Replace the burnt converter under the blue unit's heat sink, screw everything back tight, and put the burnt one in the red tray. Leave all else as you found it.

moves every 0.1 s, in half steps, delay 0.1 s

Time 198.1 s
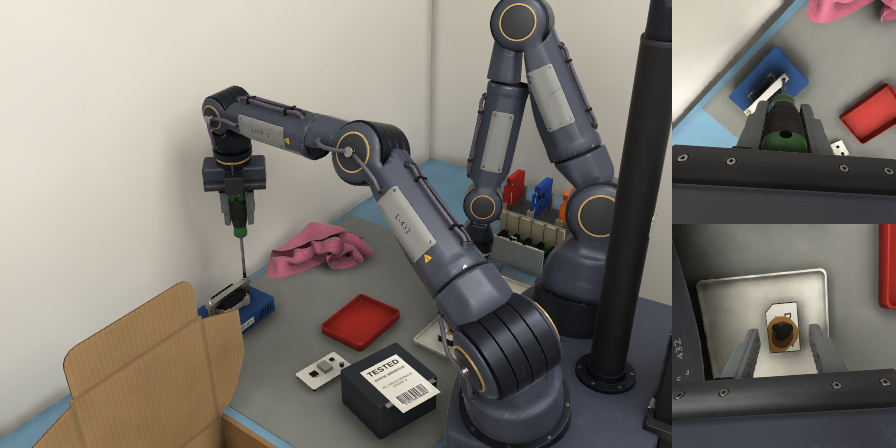C531 R546724535480595477424500565050e574594566 L446681563496600507600503505031e508622507

L502500497496588502500
L502500497496606502500
L502500497496608502500
L502500497495608504500
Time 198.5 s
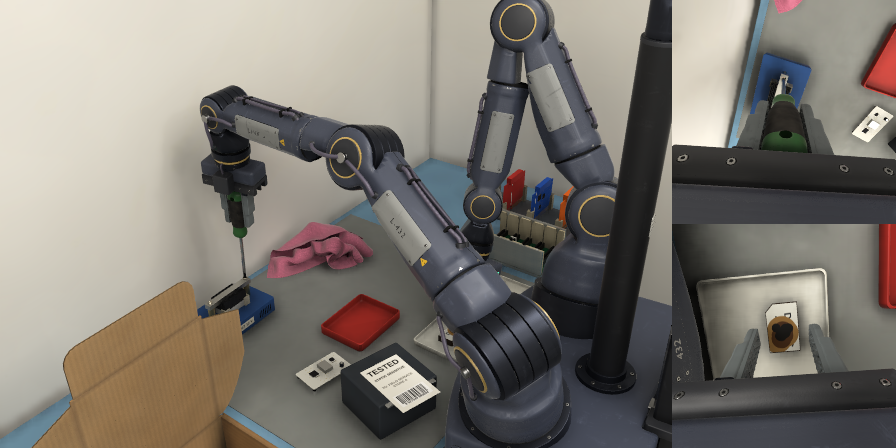C531 R546724535480595477424500565050e574594566 L447681563499600506578504438031e505623505

L502500497495608504500
L502500497495606504500
L502500497498608503500
L500500496498606503500
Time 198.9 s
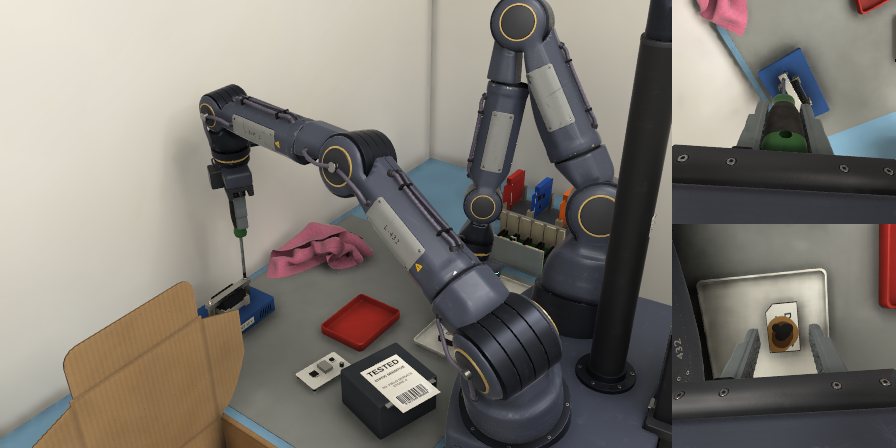C531 R546724535480595477424500565050e574594566 L447681562500600503512503401031e502625505

L500500496495610504500
L501500498495608504500
L502500497495608504500
L500500496498608503500
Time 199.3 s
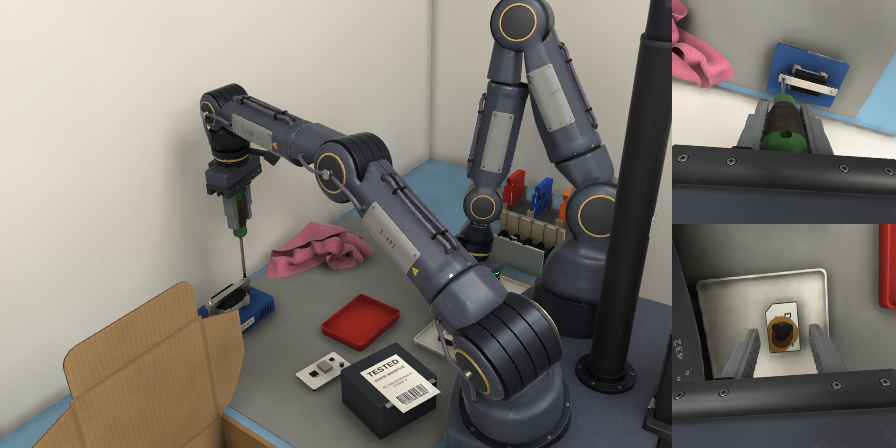C531 R546724535480595477424500565050e574594566 L447682562499600500436499423031e501626504

L500500496498606503500
L499500497495608504500e502502504
L501500498495606504500
L501500498495606504500
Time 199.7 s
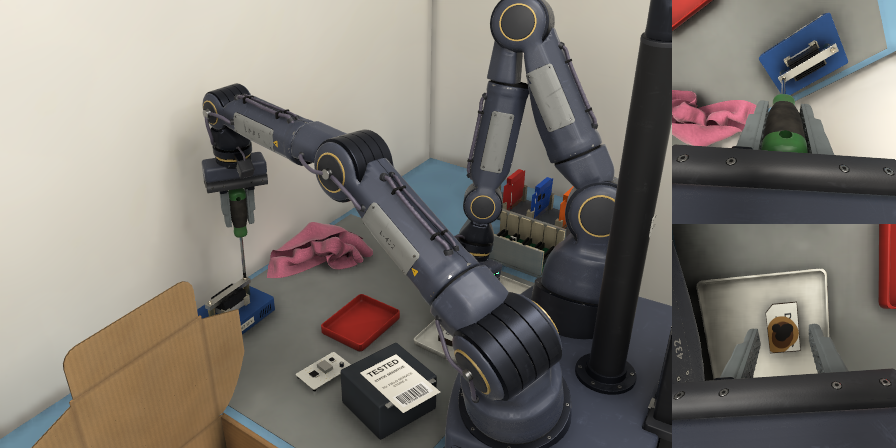C531 R546724535480595477424500565050e574594566 L447682562496600499401496490031e501625504

L501500498495610504500
L501500498496608502500
L501500498496606502500
L501500498498610503500
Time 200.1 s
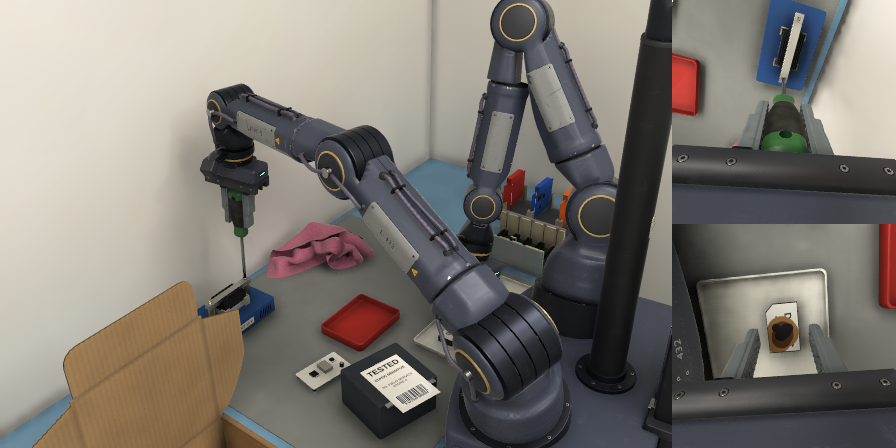C531 R546724535480595477424500565050e574594566 L446682562494600500424495565031e501622502

L501500498498608503500
L501500498496610502500
L500498500496600502500
L501492498499550502500
